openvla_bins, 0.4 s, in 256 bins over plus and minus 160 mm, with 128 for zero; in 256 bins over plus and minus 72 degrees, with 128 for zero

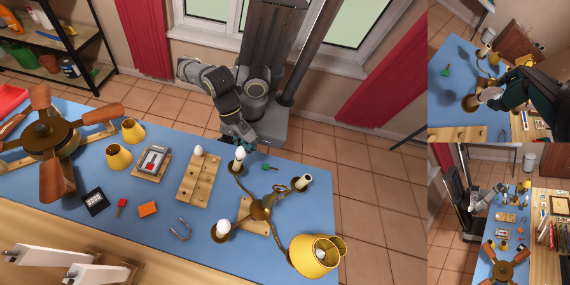R 88 14 598, -6 55 84, 73 60 -34, 19, tips 11 17 104, 13 60 104, 5 37 54. Base. Camera 1511, 6 -55 -83

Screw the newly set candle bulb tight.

128 129 128 132 89 70 55 128 128 128 129 128 128 128 128 128 128 128 128
